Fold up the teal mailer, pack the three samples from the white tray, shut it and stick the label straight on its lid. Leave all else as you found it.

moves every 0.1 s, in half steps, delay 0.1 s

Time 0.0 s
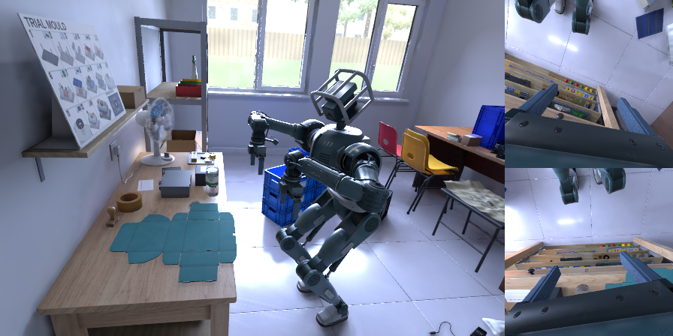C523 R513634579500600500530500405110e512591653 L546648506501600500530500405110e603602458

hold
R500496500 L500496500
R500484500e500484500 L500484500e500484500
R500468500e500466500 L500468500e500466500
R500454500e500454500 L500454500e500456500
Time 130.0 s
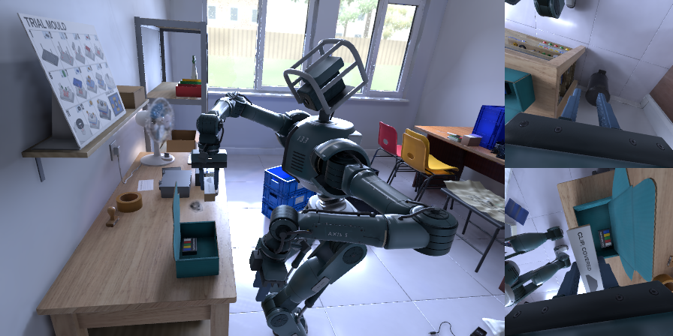C523 R471607469500600500401500483033e485551543 L513638389482598506516509402030e598580379

R500500500500500500497
R500500500500500500497
R500500500500500500497
R500500500500500500497
R500500500500500500497
R500500500500500500497
R500498500500500500497
R500498500500500500497
R500500500500500500497
R500500500500500500497
R500500500500500500497
R500500500500500500497
R500500500500500500497
R500500500500500500497
R500500500500500500497
R499510499500500500497
R497544492500500500497
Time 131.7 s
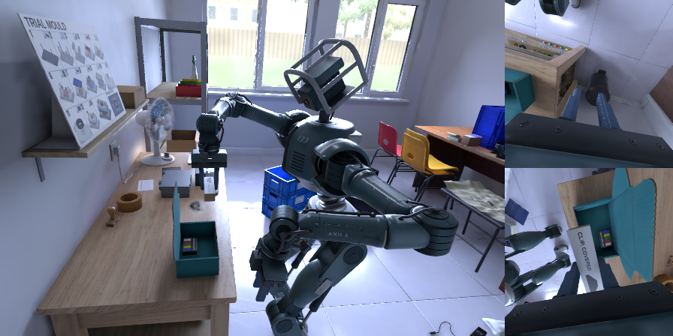C523 R471607469500600500401500483033e485551543 L513638389482598506516509402030e598580379

R495580485
R494598480
R494600480
R494598480
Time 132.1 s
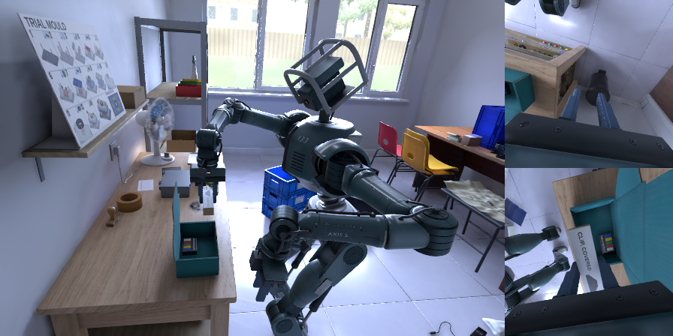C523 R470621466500600500401500483033e484558539 L513638389482598506516509402030e598580379

R494598480
R494596480
R494594483
R497584489499498501500
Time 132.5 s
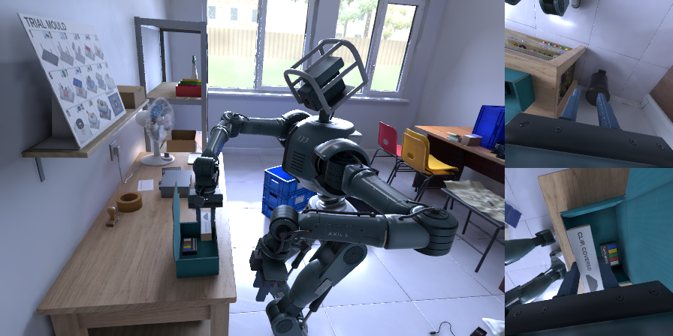C523 R468643462500600501401500483033e483571533 L513638389482598506516509402030e598580379

R498580496499498501497
R501576499
R500570500
R500554500499500499497
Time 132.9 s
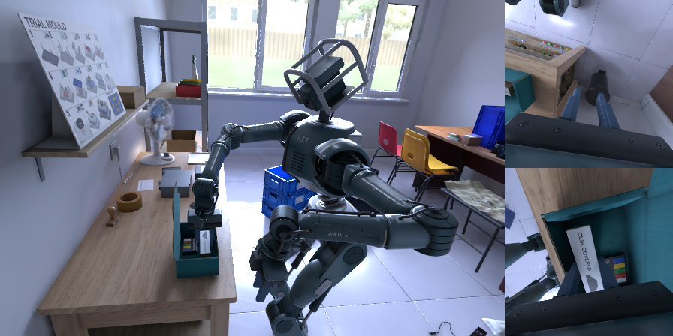C523 R468660461499600500402500483033e485582530 L513638389482598506516509402030e598580379

R500536500500500500497
R500518500500500500497
R503506500500500500497
hold
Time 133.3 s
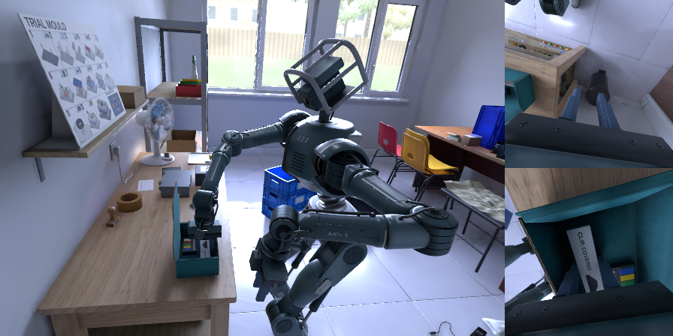C523 R468669461500600500402500482033e486587528 L513638389482598506516509402030e598580379

hold
R499500501500500500512
hold
hold
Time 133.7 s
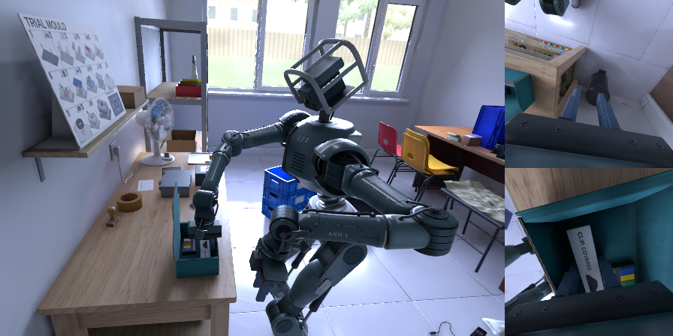C523 R468669461500600500402500482041e486587529 L513638389482598506516509402030e598580379

R500500500
R500490500
R500448500
R500404500
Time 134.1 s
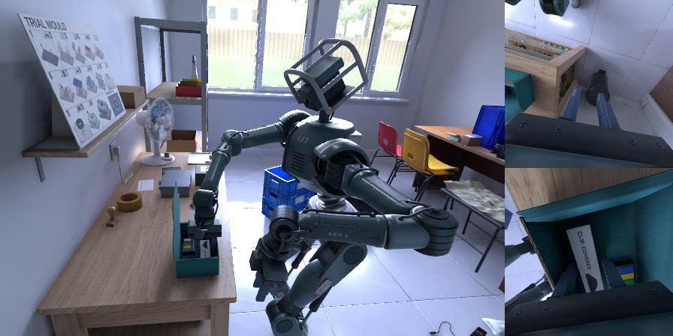C523 R468667461500600500402500482045e486587529 L513638389482598506516509402030e598580379

R499382499e493422516
R500392500
R500436500
R500480500
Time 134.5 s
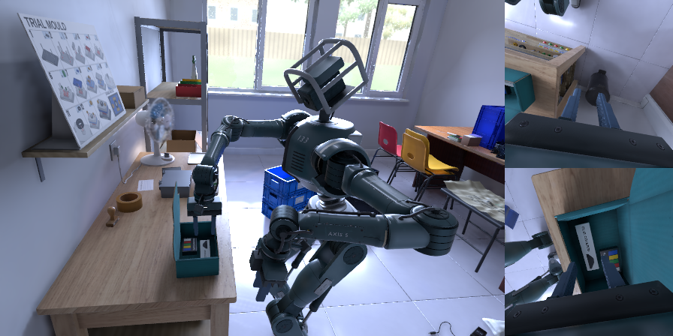C523 R468644461499600500402499482045e484573532 L513638389482598506516509402030e598580379

R500500500
hold
R500498508
R496484545501494501500
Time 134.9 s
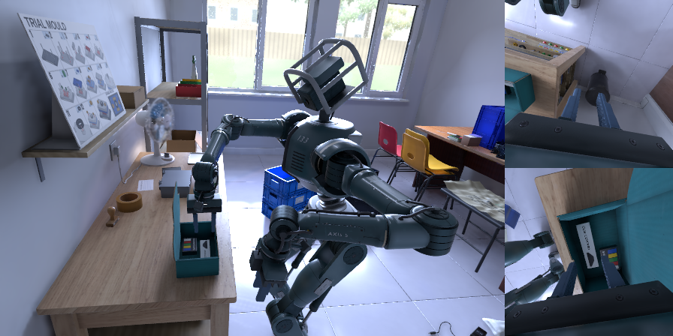C523 R468644461500600500402500482045e484571532 L513638389482598506516509402030e598580379

R492470584501486501503
R491462602501482501500
R493462603504484501504
R493462603504484501500
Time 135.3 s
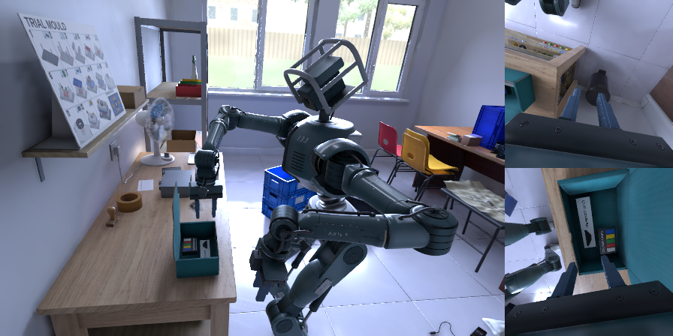C523 R466638478498600501404499473045e480565546 L513638389482598506516509402030e598580379

R493462603504482501506
R492462605504482501500
R493462603504484501500
R493462603504484501500e520472596
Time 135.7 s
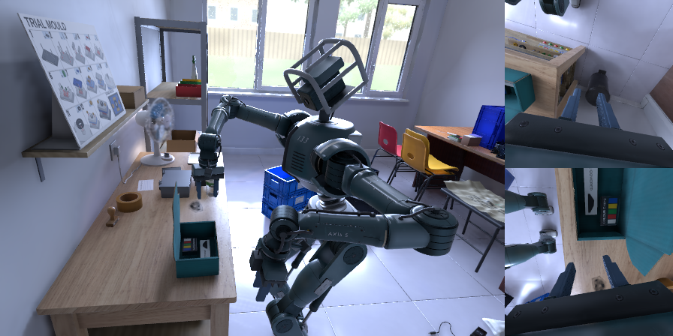C523 R465631497497600503407498463051e479558567 L513638389482598506516509402030e598580379

R491462602504484501503e527474594
R491462602504484501500
R493462601504484501500
R493462601503484503500
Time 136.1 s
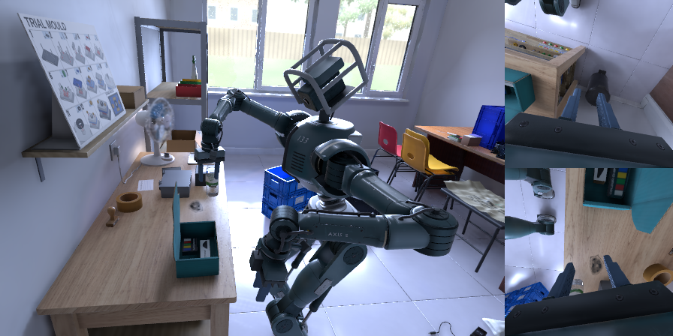C523 R463621521494600505413497451054e484554588 L513638389482598506516509402030e598580379

R491462602503484503503
R491464602504484501500
R491468602504482501500e553504578
R492478605504482501500e556510575
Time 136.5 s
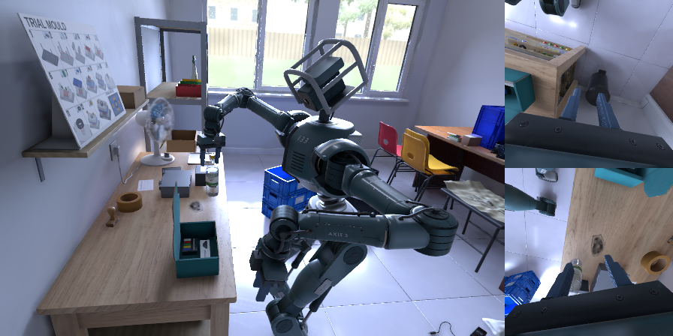C523 R461614543492600506420497440057e493554607 L513638389482598506516509402030e598580379

R493488606504484501503e557520571
R492496608504484501500e560528568
R492500608503482503500
R492500608503482503500
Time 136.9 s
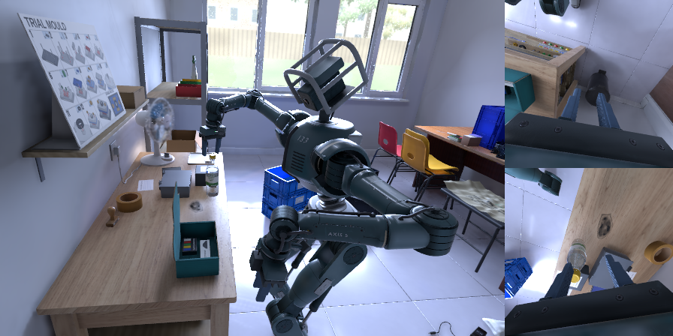C523 R459611566490599506428497431060e505558622 L513639389482598506516509402030e598580379

R492500608506482503504
R492498608506482503500
R492498608504482504500
R490500609503484503500
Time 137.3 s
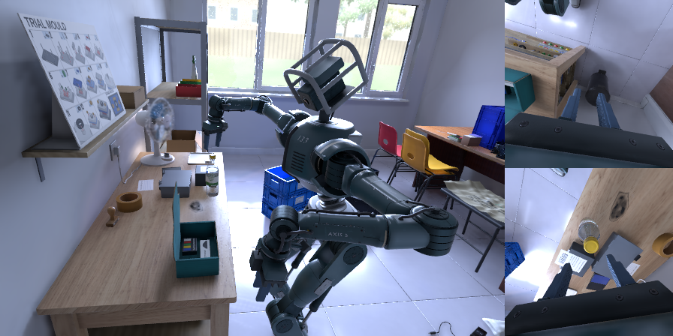C523 R458611589487599507438498422064e518566633 L513638389482598506516509402030e598580379

R490500609504482501503
R490500606504482501500
R490500606506482503500
R492500608506482503500
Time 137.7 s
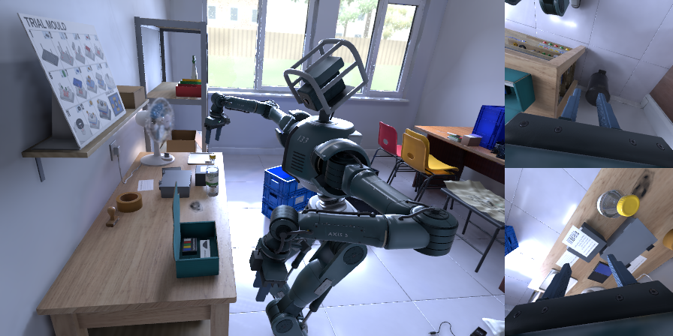C523 R456611609485599507447498415067e529574639 L513638389482598506516509402030e598580379

R493500609503482503503
R493500609503482503500
R491500599506484503500
R494498558504490501500
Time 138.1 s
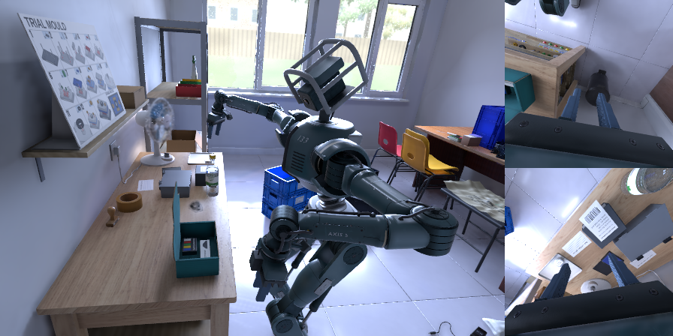C523 R454612635482598507460499408070e535578641 L513638389482598506516509402030e598580379

R496498518
hold
hold
hold
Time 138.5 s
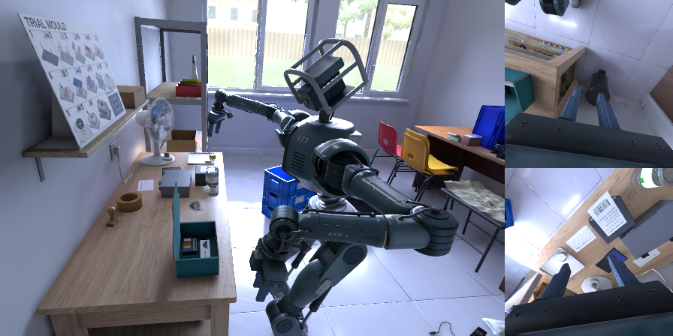C523 R453611640481598508463500407070e536578641 L513638389482598506516509402030e598580379

hold
B500498500
B501494500
B501489500
B502483500
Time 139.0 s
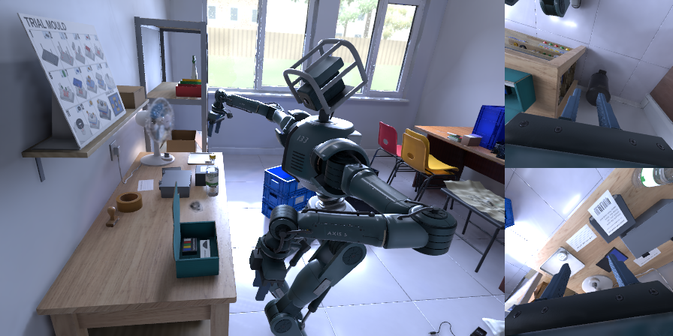C523 R453611641481598508463500407070e535578642 L513639390482598506516509402030e598580380

B502478500
B503473501
B503469501
B504467500
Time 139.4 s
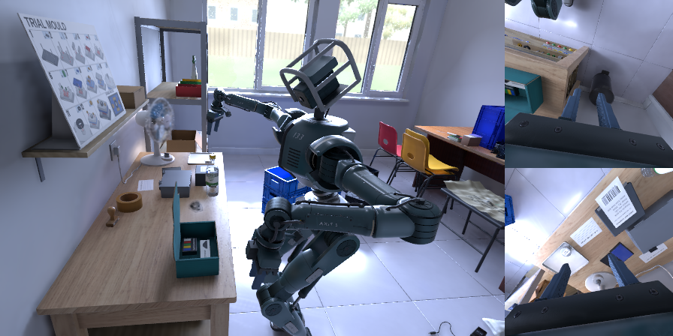C523 R450611650481598508463500407070e533578650 L510638399482598506516509402030e596580389

B504464500
B504463500
B504463501
B504465501
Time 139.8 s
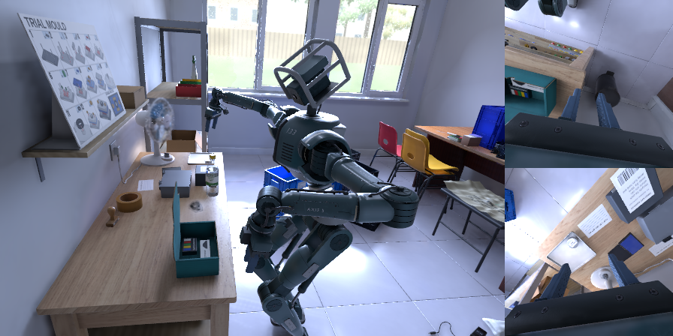C523 R446611665481598508463500407070e528578665 L506638414482598506516509402030e591580403

B504466500
B504468500
B503471500
B503475501
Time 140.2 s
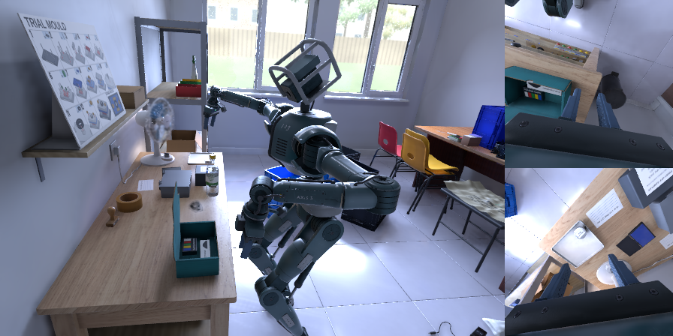C523 R441611679481598508463500407070e524578679 L502638428482598505516508402030e587580417

B502480500
B502486500
B501491500
hold
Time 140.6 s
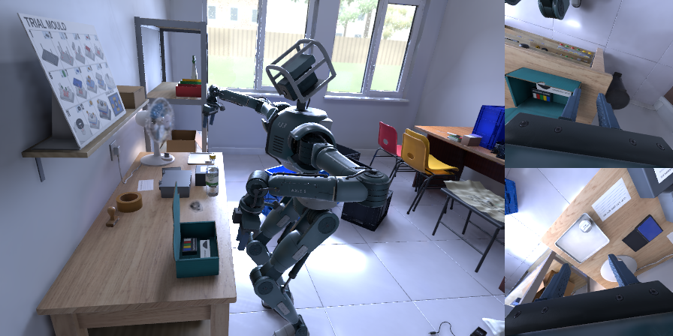C523 R439611686481598508463500407070e522578687 L500638435482598505516508402030e585580426

hold
hold
hold
hold
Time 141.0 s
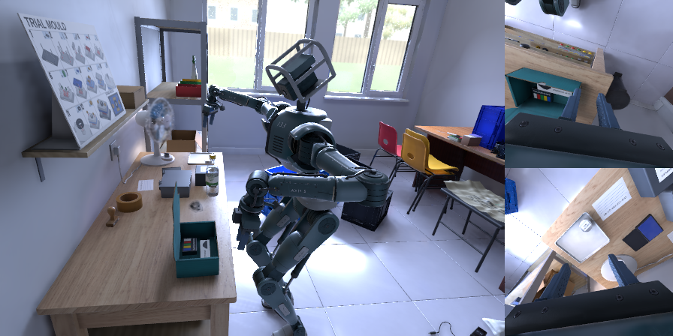C523 R439611686481598508463500407070e521578688 L500639436482598506516509402030e585580427

R501546501
R501592501
R504616501
R503610500499500501500
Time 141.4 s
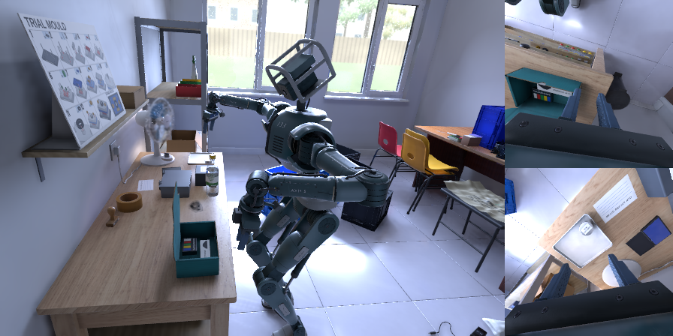C523 R439624687481598508463501407070e523580689 L500638436482598506516509402030e585580427

R503608500
R504604501
R501566501
R501524501
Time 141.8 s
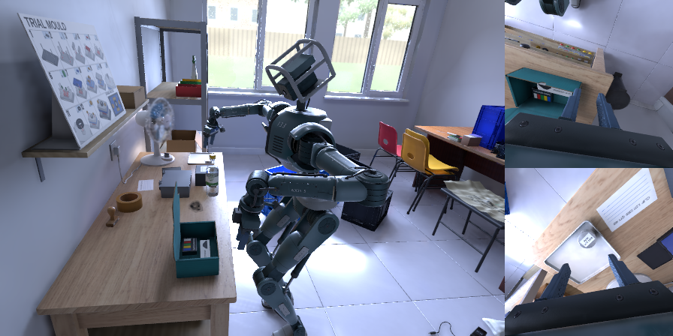C523 R440646687481598508463500407070e524581689 L500638436482598506516509402030e585580427

hold
hold
R499532499
R499566499
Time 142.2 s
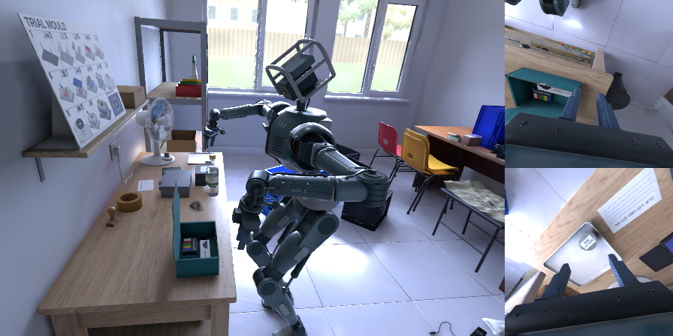C523 R440647687480598508463500407070e524581689 L500638436482598506516509402030e585580427

R500580500
R499572499
R501560499
R501546499
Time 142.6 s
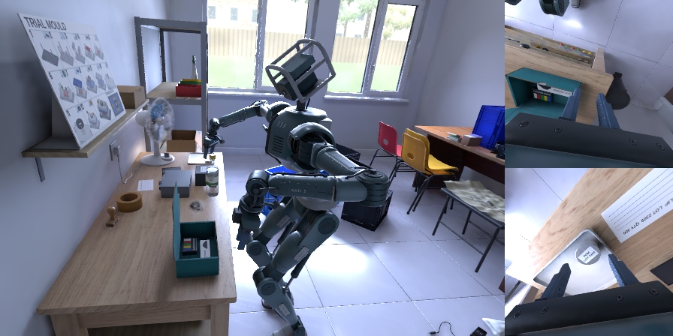C523 R439663687481598508463500407070e520581688 L500638436482598506516509402030e585580427

R500526500
hold
hold
R500500500499500499497
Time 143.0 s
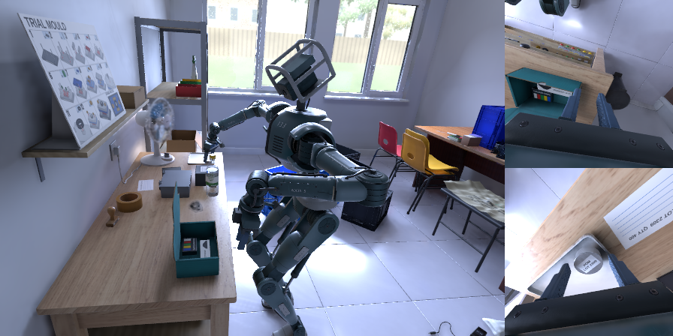C523 R439668687481598508463500407070e517581687 L500638436482598506516509402030e585580427

R500500500499500499497
hold
R500498500500500500497
hold
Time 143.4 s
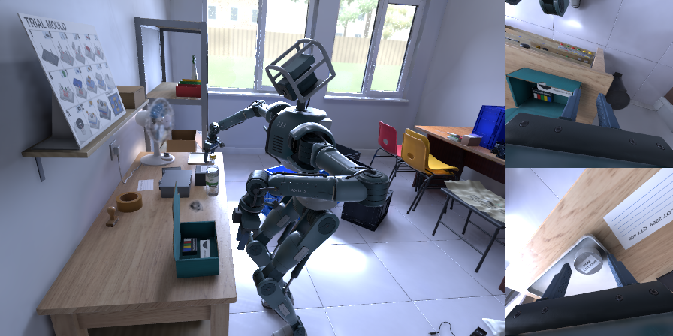C523 R439668687481598507463500407064e517581687 L500638436482598506516509402030e585580427

R500500500500500500497
hold
R500500500500500500497
R500500500
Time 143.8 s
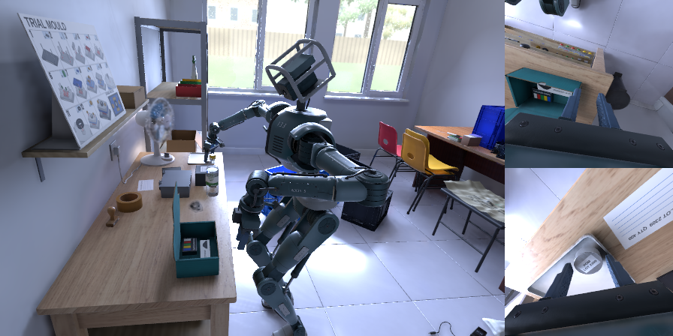C523 R439668687481598507463500407058e517581687 L500638436482598506516509402030e585580427

R500500500501500501497
hold
R500500500500500500497
hold
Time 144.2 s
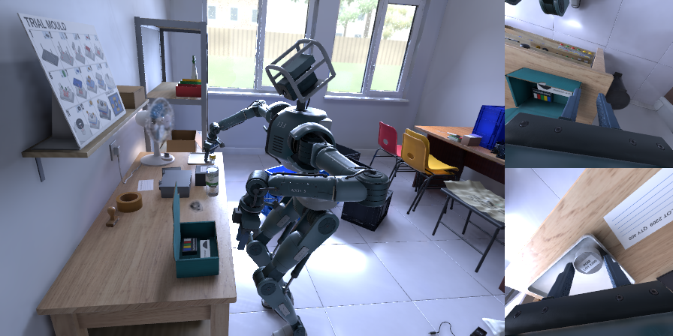C523 R439668687481598508463500407052e517581687 L500638436482598506516509402030e585580427

R500500500500500500497
hold
R500500500500500500497
hold
R500500500500500500497
R500500500500500500497
R500500500500500500497
R500500500500500500497
R500500500500500500497
R500500500500500500497
R500492500500500500497
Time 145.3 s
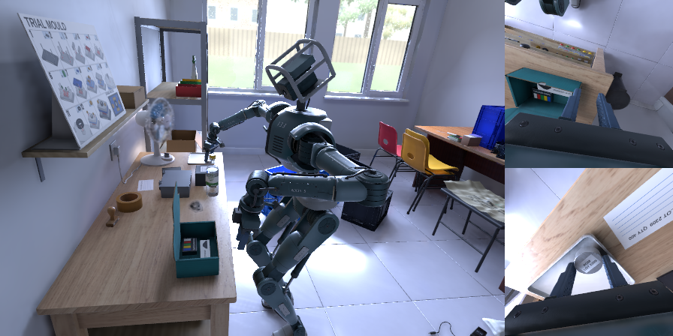C523 R439668687481598508463500407049e517581687 L500638436482598506516509402030e585580427

R500456500500500500497
R499414499
R500398489
R499406475500498500500
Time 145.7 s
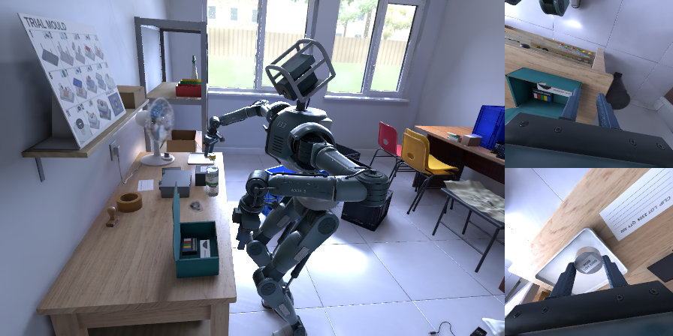C523 R439656686480598508463500407049e521581688 L500638436482598506516509402030e585580427

R500422450500496500500
R498432429500492500500
R499442414501490499500
R499450405499490499500
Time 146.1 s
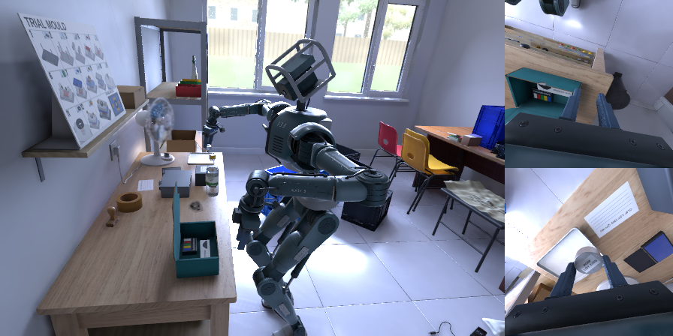C523 R439639675480598507466500406049e523581689 L500638436482598506516509402030e585580427

R500452401499490499500
R500450401499490499500
R500450401500490500500e457478487 Le501500499
R499452402500490500500e453472483
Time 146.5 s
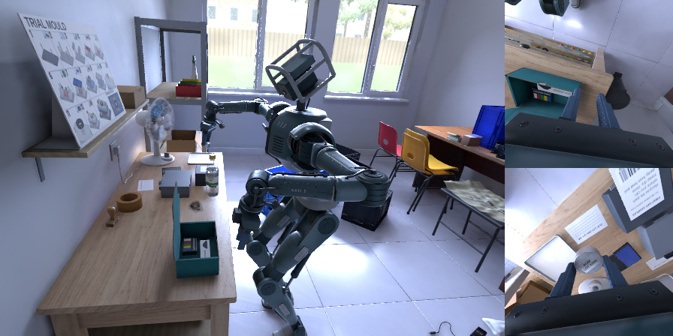C523 R440629654480598506473500404049e517578687 L500638436482598505516509402030e585580427

R499452402500490500500e448472479
R500452401499490499500e447466475
R500450401499490499500e445462470 Le500498500
R500448404500490500500e442464465
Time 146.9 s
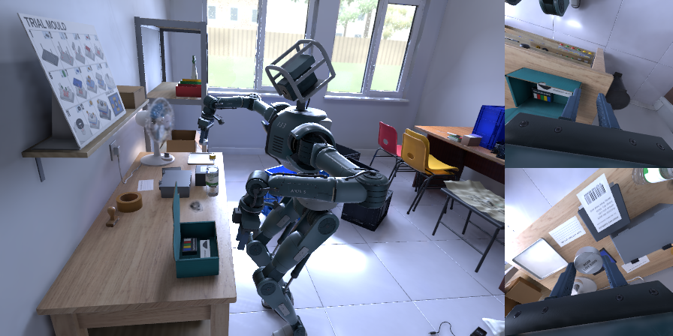C523 R440618633480598504481500402049e506572683 L499638436482598505516508402030e585581427

R500454401500490500497e441466461
R499458400499490499500e439460451
R500470398499488499497
R500482395499488501497
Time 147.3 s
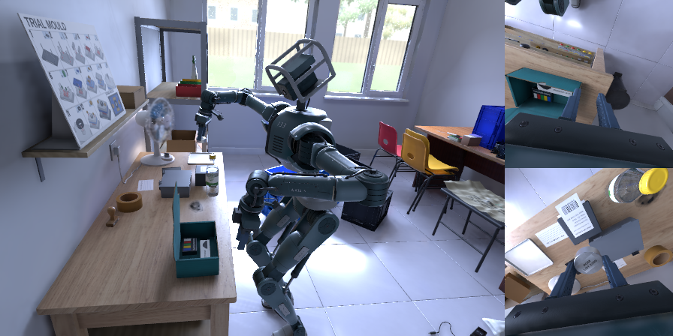C523 R440609612480598503488500401049e494564674 L500638436482598505516508402030e585580427

R500494392499488501497
R500498390500488500497
R500500390499488499497e446474421
R500500390497490500500
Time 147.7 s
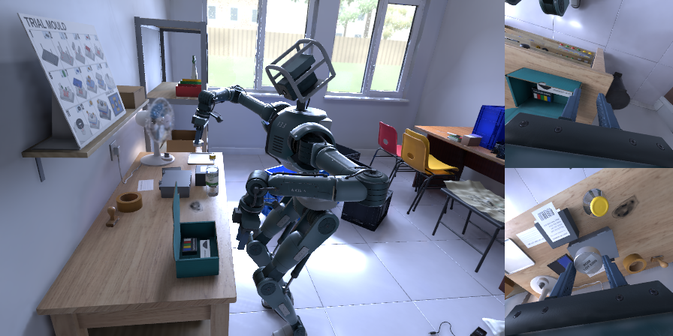C523 R440607589480598501497500400049e481558660 L500638436482598505516508402030e585580427

R501500391499490501497
R500500390500488500500
R498500391500488500500
R500500390499488501500e473490403
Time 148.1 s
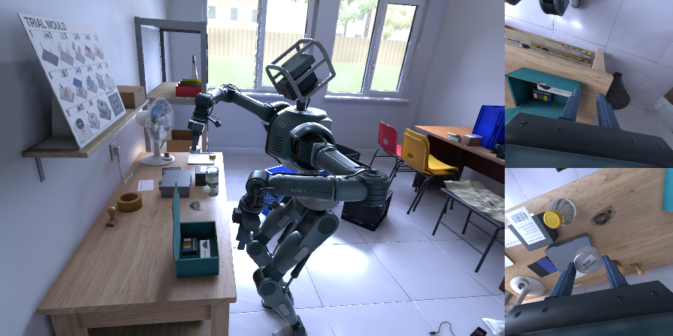C523 R440607565480598499505500400049e471554641 L500638436482598505516508402030e585579427

R500500390499488501500e480490401
R500498390499488501500
R501500391500488500500
R501500397500490500500
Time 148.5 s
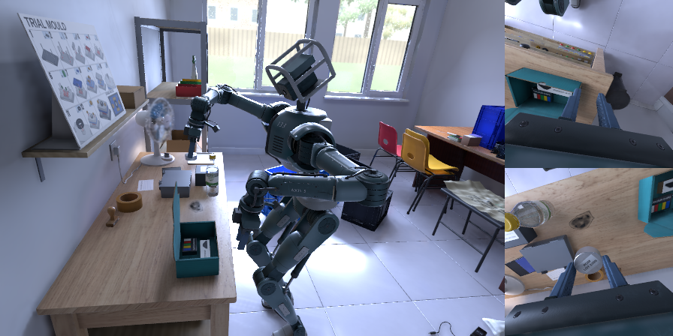C523 R440607542480598497513500401049e467553620 L500638436482598505516508402030e585580427

R500498436499494501500
R499500477
hold
hold
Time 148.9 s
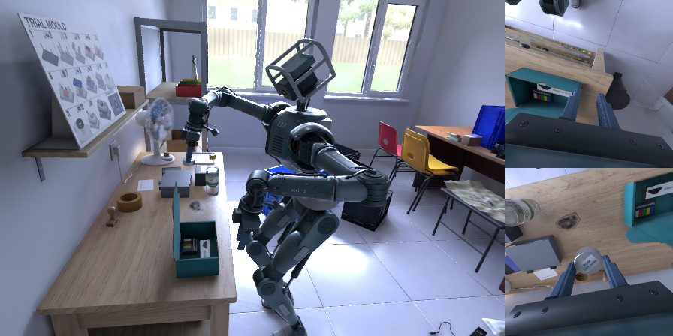C523 R441607531479598496517500401049e467554606 L500638436482598505516509402030e585580427

hold
hold
B500501500
B499504500
B499508500
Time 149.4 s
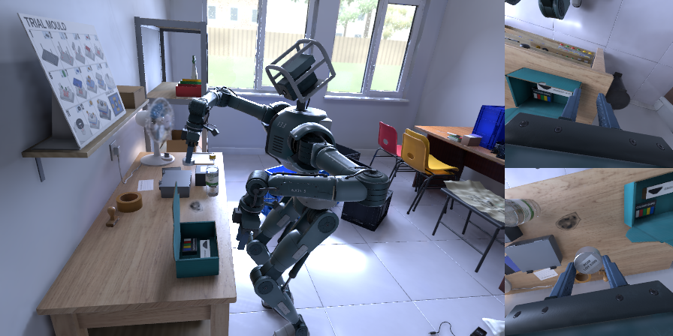C523 R440607531479598496517500401049e466554606 L500638436482598505516509402030e585580427

B498513500
B497517501
B496521501
R501498499 B496524501
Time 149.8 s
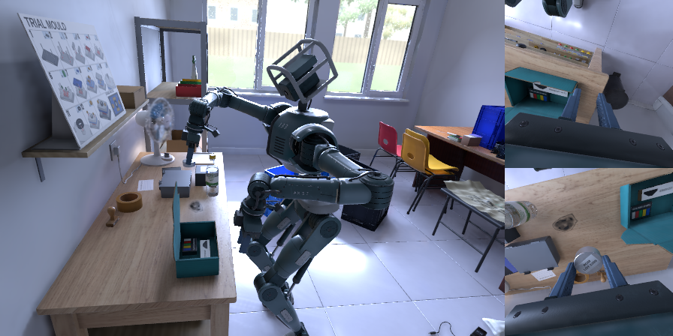C523 R442607526479598496517500401049e468554601 L501638431482598505516508402030e587580422

B496528500
B496531500
B495533501
B494535501
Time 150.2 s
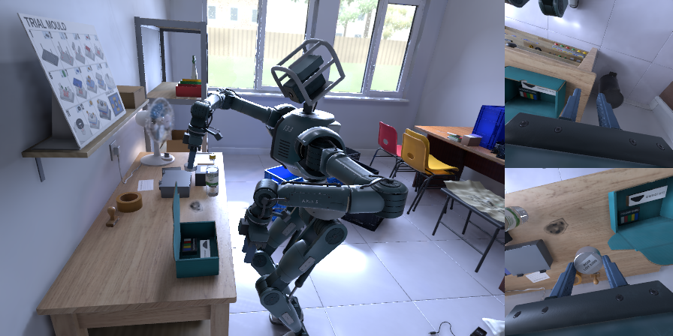C523 R446607515479598496517500401049e472554590 L505638420482598505516508402030e590580411

B494537501
B494538501
B494538501
B494539501
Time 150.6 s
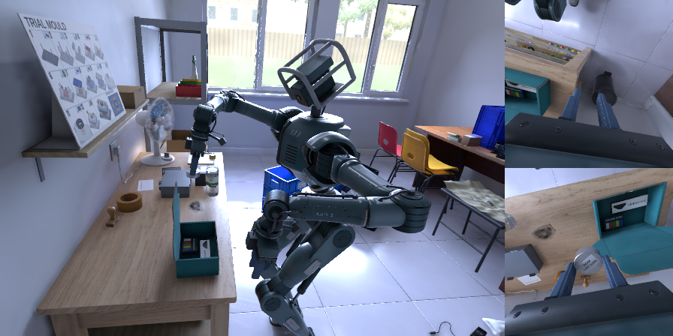C523 R451607500479598496518500402049e477554575 L511638405482598505517509402030e596580396

B494539501
B494538501
B494536501
B494535501
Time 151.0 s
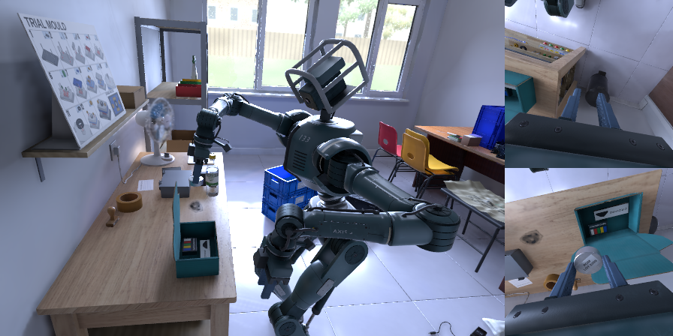C523 R457607483479598496518500402049e482554559 L517639389482598505517509402030e602580381

B495533501
B495530500
B496527500
B496524501
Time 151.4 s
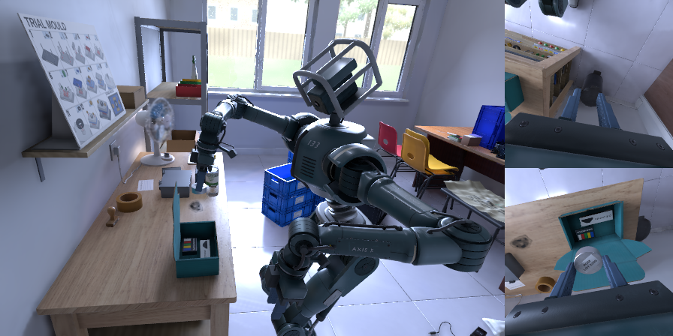C523 R462607470479598496518500402049e487554546 L522639375482598505517509402030e607580367

B497520501
R500500500500500500497 B497517500
B498512500
R499500501499500499497 B499508500
